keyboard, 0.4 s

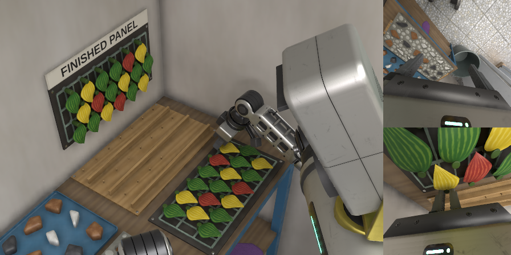R 77 1011 1049, -35 91 22, -58 -3 -82, 12. L -62 743 345, 0 100 0, 4 0 -100, 110. Base. Camera 1042, 0 67 74, 100 1 0

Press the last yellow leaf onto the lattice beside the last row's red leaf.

R> f7 x8
